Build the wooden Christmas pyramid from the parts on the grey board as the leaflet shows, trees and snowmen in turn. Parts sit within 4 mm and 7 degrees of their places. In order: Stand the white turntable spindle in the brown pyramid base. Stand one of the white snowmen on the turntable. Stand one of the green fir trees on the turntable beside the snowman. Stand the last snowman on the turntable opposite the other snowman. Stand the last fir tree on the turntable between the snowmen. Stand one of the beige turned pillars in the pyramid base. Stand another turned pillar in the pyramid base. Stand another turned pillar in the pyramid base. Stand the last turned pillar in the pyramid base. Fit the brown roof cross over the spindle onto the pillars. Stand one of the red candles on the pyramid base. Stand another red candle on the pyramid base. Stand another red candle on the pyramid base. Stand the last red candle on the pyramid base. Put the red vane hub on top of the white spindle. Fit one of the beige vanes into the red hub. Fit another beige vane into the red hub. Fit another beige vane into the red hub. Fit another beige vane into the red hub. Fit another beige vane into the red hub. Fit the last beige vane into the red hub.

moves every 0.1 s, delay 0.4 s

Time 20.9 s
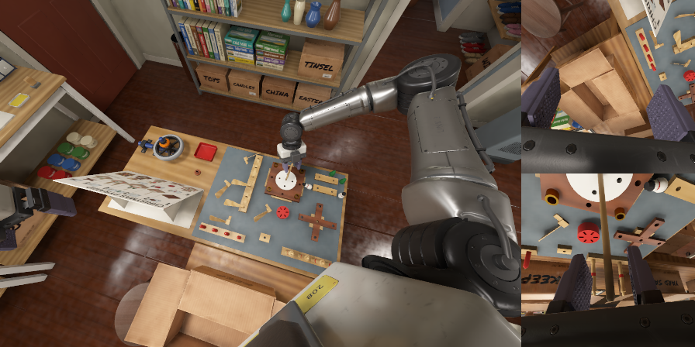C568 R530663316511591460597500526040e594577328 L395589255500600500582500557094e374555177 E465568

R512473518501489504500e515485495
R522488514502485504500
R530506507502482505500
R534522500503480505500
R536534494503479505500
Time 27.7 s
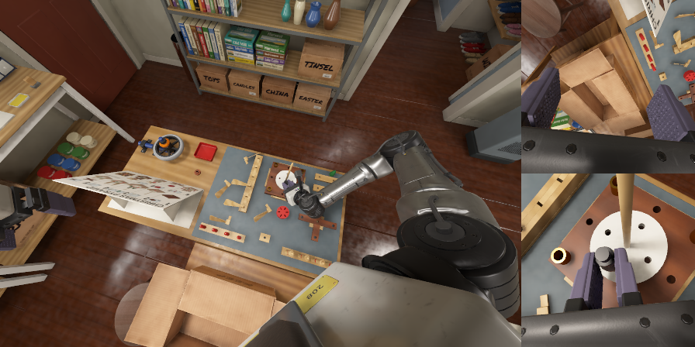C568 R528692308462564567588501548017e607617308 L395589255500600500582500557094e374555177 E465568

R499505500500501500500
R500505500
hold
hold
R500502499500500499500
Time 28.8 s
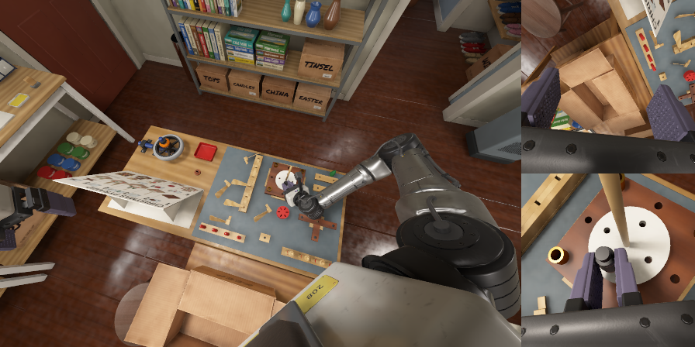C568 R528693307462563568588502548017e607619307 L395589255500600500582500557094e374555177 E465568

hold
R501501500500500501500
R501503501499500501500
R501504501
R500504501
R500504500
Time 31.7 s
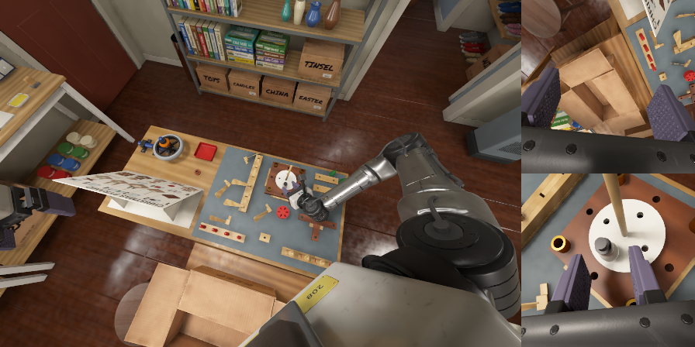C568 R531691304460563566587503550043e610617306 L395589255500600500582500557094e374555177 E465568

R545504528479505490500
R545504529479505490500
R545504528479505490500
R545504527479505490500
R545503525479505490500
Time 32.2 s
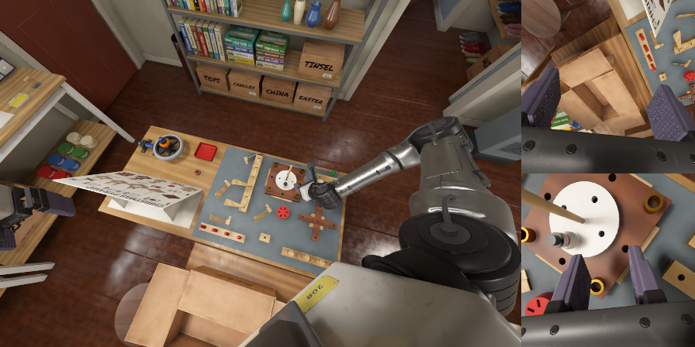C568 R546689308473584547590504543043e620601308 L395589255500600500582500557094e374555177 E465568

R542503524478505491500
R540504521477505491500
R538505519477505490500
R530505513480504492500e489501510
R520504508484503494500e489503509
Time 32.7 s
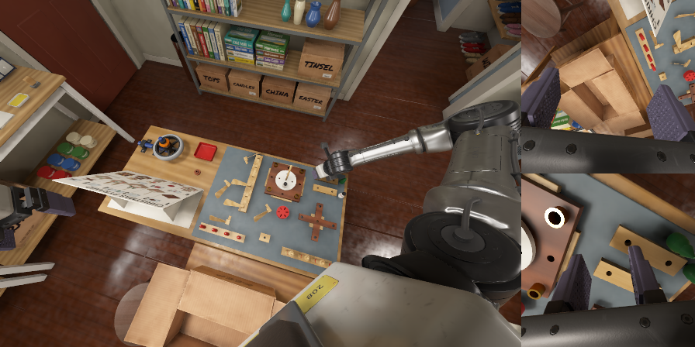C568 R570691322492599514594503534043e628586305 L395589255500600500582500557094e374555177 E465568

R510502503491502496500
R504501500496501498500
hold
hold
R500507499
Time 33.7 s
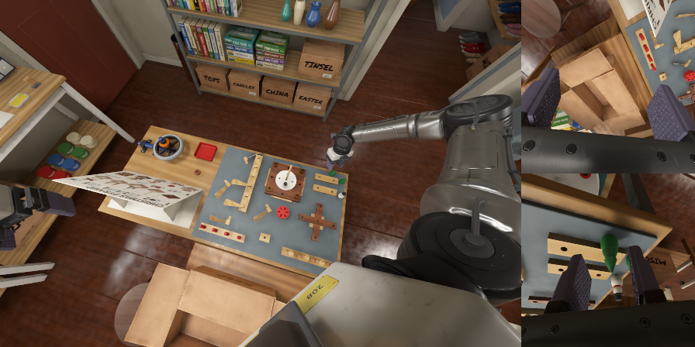C568 R588694331507597475597500525043e624586309 L395589255500600500582500557094e374555177 E465568

R501508498
hold
hold
hold
R499500500500500500460
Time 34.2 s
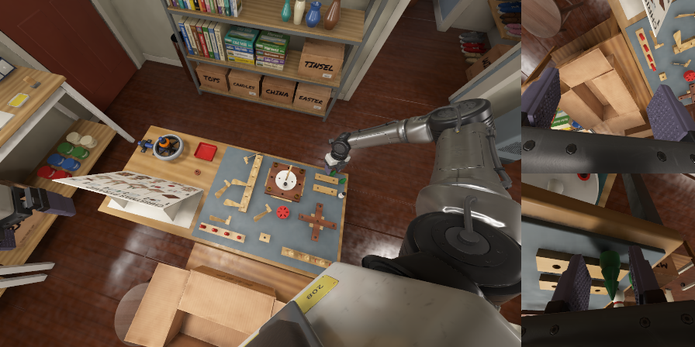C568 R588703329507597475597500525043e621591311 L395589255500600500582500557094e374555177 E465568

R500500500500500500460
R500500500500500500460
R500500500500500500461
hold
hold
R500498500
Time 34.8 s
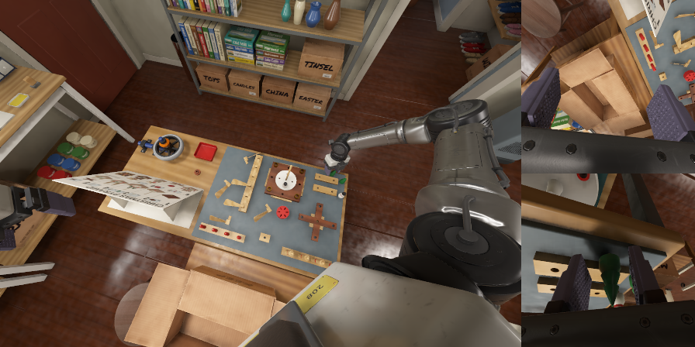C568 R588704329507597475597500525040e621592311 L395589255500600500582500557094e374555177 E465568

R500490500
R498480501
R490473503499500499500
R479470506499501497500
R466469509498501496500
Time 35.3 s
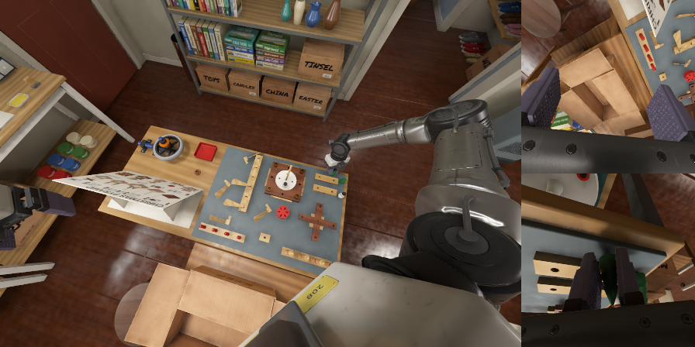C568 R588704329507597475597500525019e621591311 L395589255500600500582500557094e374555177 E465568

R458470510498500496500
R452473510498500496500e476499518
R450476508498500495500e471500520
R448478506498499496500e466503521
R447481503498499496500e465504519
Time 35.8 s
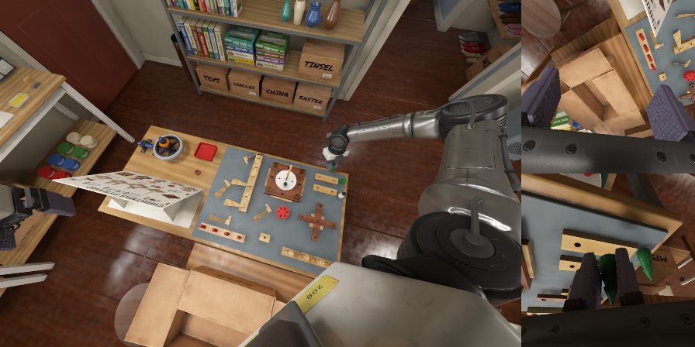C568 R581690331510596474597497524019e622587311 L395589255500600500582500557094e374555177 E465568

R446485499498498497500e463504518
R445488495499497499500e461505517
R447494489500496500500
R449500484500494502500
R454510480501492504500
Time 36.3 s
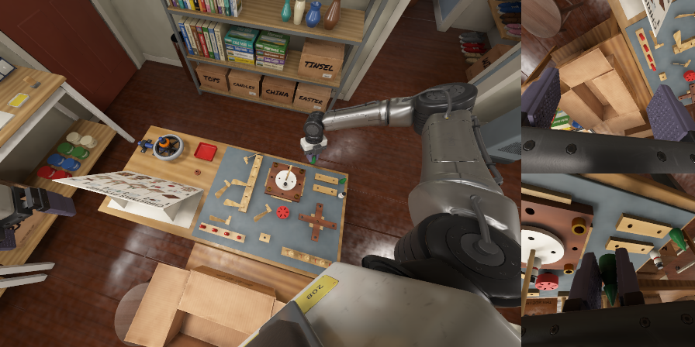C568 R555678335517594471596490525019e608587320 L395589255500600500582500557094e374555177 E465568

R461519478501491506500
R473528479502491507500
R484533483502492507500e485517498
R495532489502494506500e492514497
R501526495501495504500
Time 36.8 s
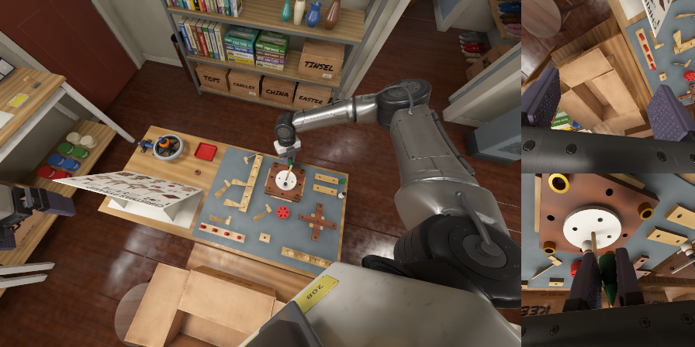C568 R528676329519594472594491534019e589592327 L395589255500600500582500557094e374555177 E465568

R503515498
hold
hold
hold
R500503499501500500500
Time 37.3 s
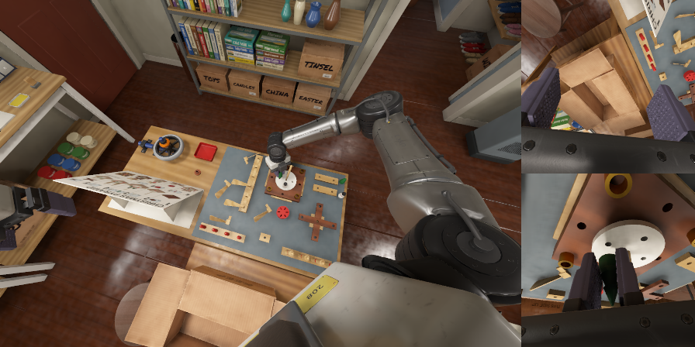C568 R521691322512596477589500546019e582600326 L395589255500600500582500557094e374555177 E465568

R499506499502500500500
R499507499
R499506500
R500506500
R500506499500499499500
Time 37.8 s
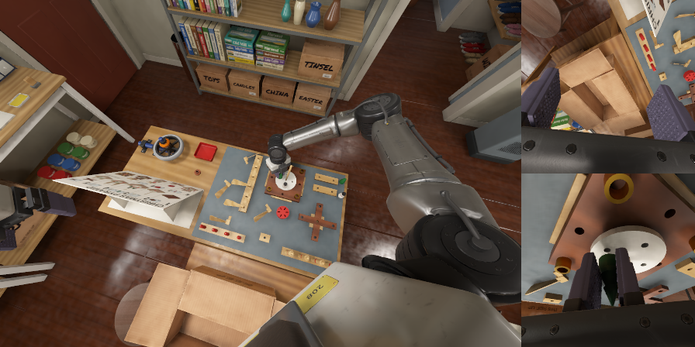C568 R521693321512597478589500547019e582601326 L395589255500600500582500557094e374555177 E465568

hold
hold
hold
R500500500500500501521
hold
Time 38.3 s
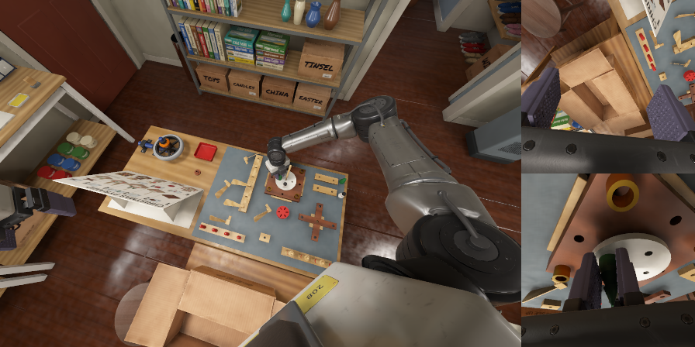C568 R521697321513597479588498547019e580603326 L395589255500600500582500557094e374555177 E465568

R500500500500500500500
hold
hold
hold
hold
hold
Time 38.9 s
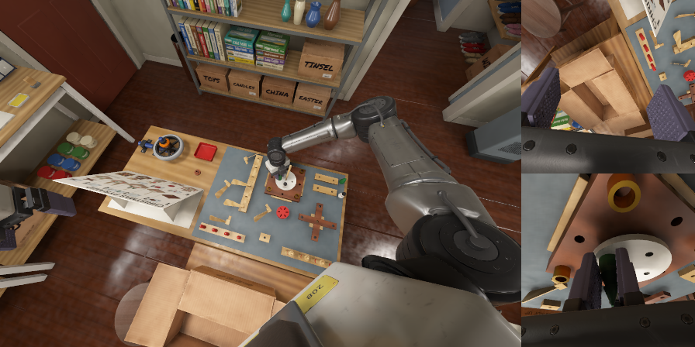C568 R521697321513597479588499547019e580603325 L395589255500600500582500557094e374555177 E465568

R500499501
R499490503
R497478506
R497465509499500499500
R498458511498500498500
R505459514496499497500e507476506
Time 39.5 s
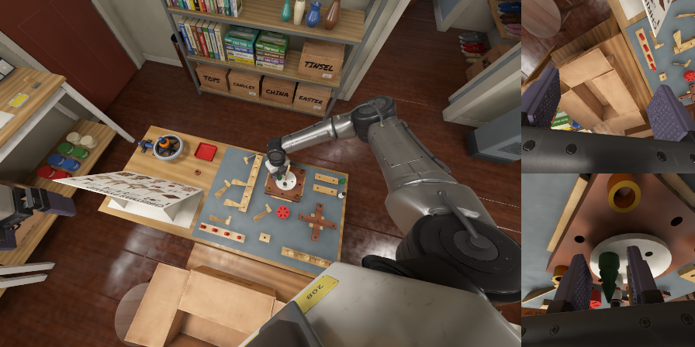C568 R521697321513597479588499547040e580603326 L395589255500600500582500557094e374555177 E465568

R514467516494499495500
R527483514491498493500
R537500509489498492500
R546513501488497491500
R551519494488497490500
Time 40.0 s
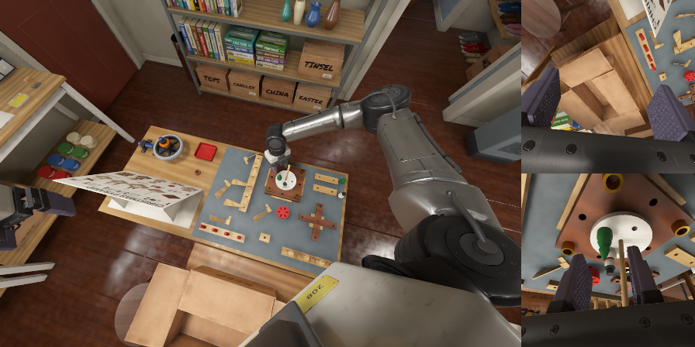C568 R520682325514596477588498547040e583594328 L395589255500600500582500557094e374555177 E465568

R553521486487496490500
R553521480487496490500
R552518475487495491500e514507493
R551515472487494491500e514506493
R550513471487494491500e513507493
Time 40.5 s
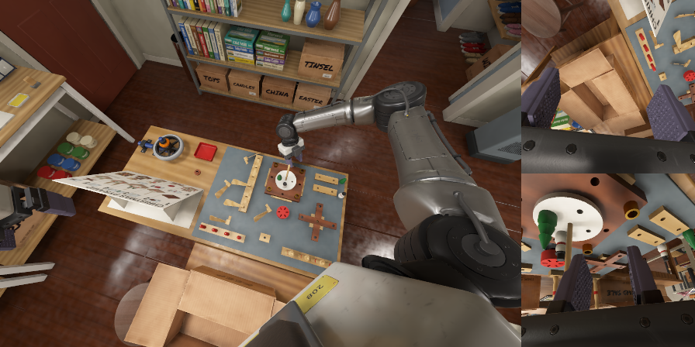C568 R540679329529587460585495552040e590593326 L395589255500600500582500557094e374555177 E465568

R550513470486494492500e513508492
R549513472487493492500
R547512475487493492500
R538510481490494494500
R528508488492495495500
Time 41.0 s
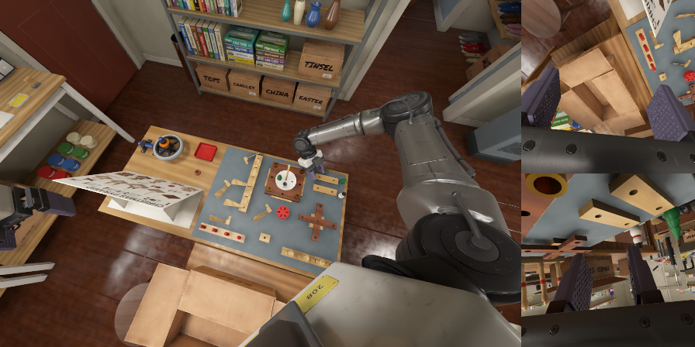C568 R566688316546569445579495561040e598597322 L395589255500600500582500557094e374555177 E465568

R515504495
hold
hold
hold
hold
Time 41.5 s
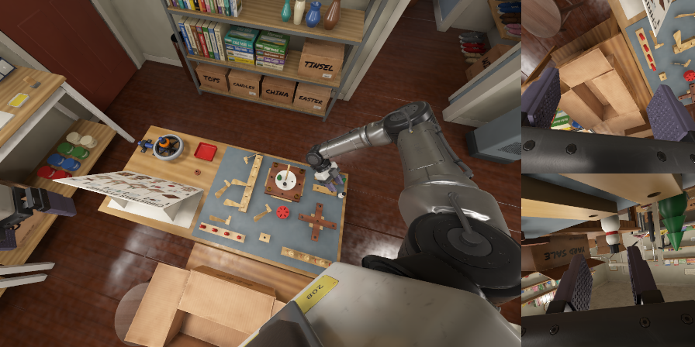C568 R588694304560551438572500570040e602602319 L395589255500600500582500557094e374555177 E465568

hold
R504504496
R508507492
R512509489
R512509489
R511509489
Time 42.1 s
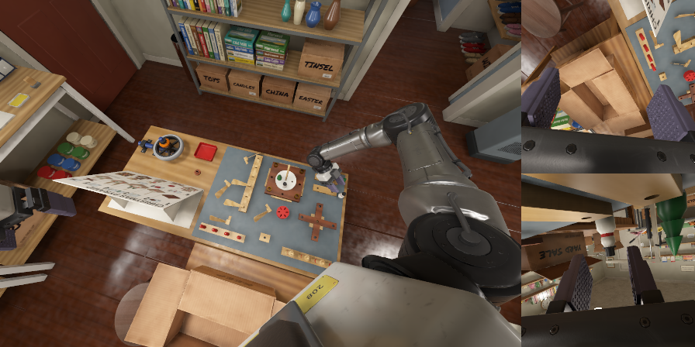C568 R589694304561550438571500570040e602602318 L395589255500600500582500557094e374555177 E465568

R509508491
R506505494
hold
hold
hold
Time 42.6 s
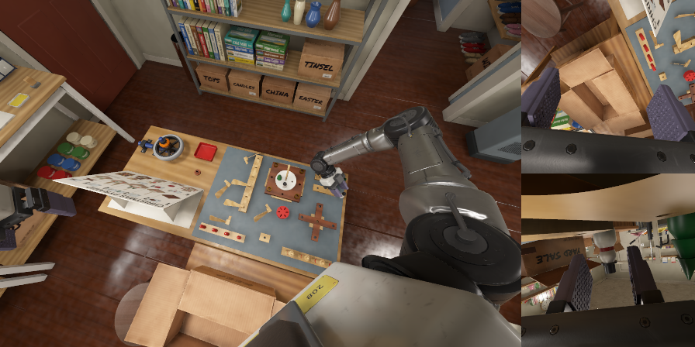C568 R594699299561550438571500570040e604604317 L395589255500600500582500557094e374555177 E465568

R500499500500500500460
hold
hold
hold
hold
hold
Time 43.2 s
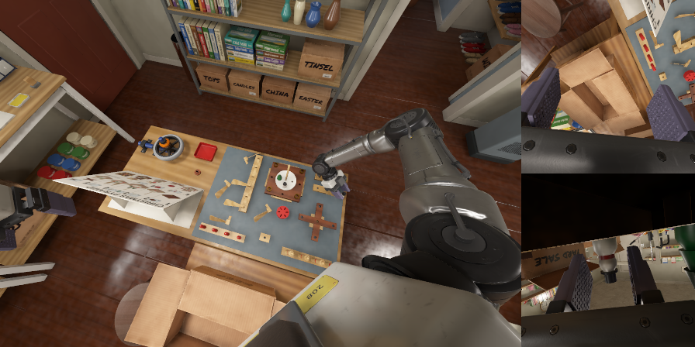C568 R595700298561550438571500570040e605605316 L395589255500600500582500557094e374555177 E465568

hold
hold
R499495500
R499486500
R494480503500502500500e506486503
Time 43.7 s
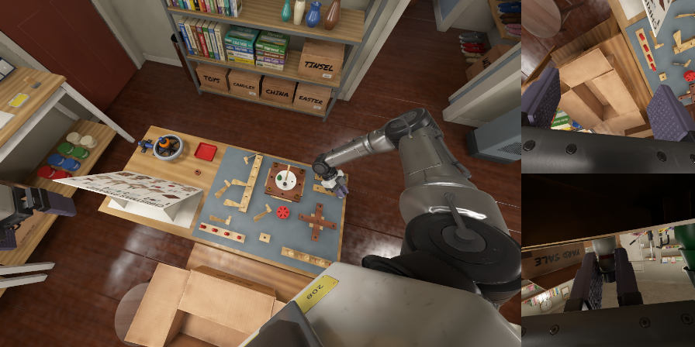C568 R595700298561550438571500570017e605605316 L395589255500600500582500557094e374555177 E465568

R485480507500505500500e501488505
R470484512500508500500e491495507
R458490517499510499500
R450494520499512499500
R446497522500512500500
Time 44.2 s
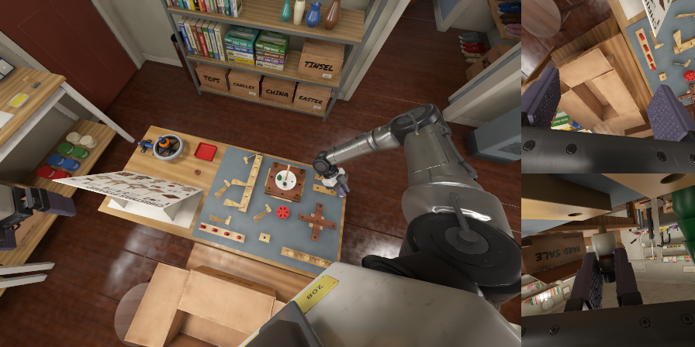C568 R594694298560550437573500569017e607601316 L395589255500600500582500557094e374555177 E465568

R446496522501512500500
R446496522500513500500
R446495521500514500500e467507507
R447495521500514500500e465506507
R448495521501514501500
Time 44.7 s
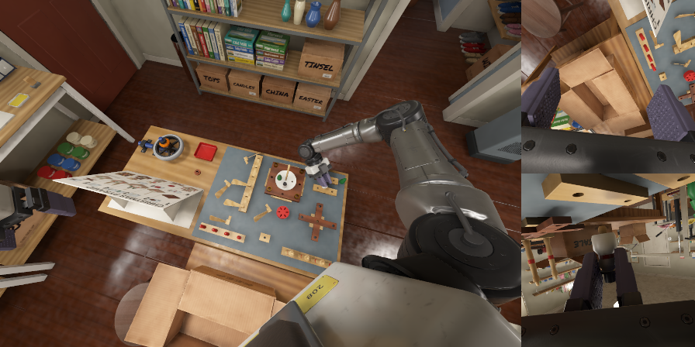C568 R571690308547550427584499554017e597602321 L395589255500600500582500557094e374555177 E465568

R452498519500513501500
R460501515500510501500
R468503511500507501500
R480503507501504500500
R492502504
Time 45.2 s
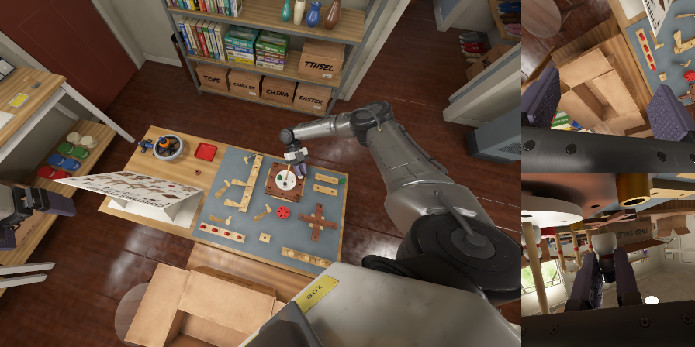C568 R544687319528550418595500532017e580606324 L395589255500600500582500557094e374555177 E465568

R498501501500501500500
hold
hold
R500503500501500500500
R500506500
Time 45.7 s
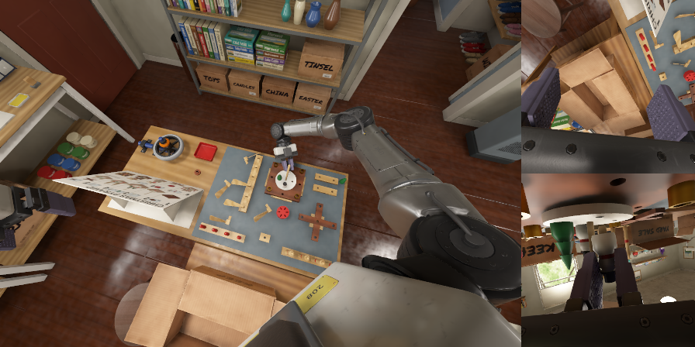C568 R532688324520550416597500523017e570610324 L395589255500600500582500557094e374555177 E465568

R499508500501500500500
R500507500
R500506500
R500505500
hold
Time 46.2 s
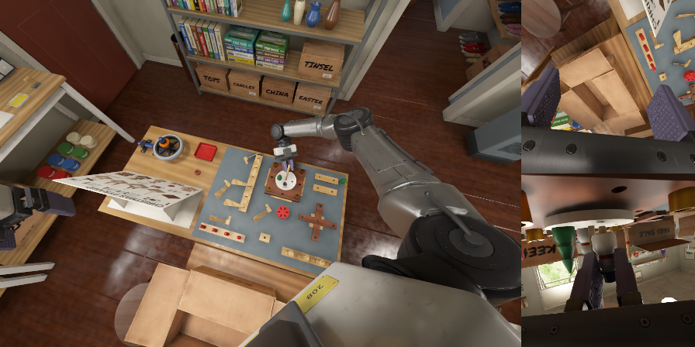C568 R532689324520551416597500523017e569611323 L395589255500600500582500557094e374555177 E465568

R500501500
hold
hold
R500500500500500500529
hold
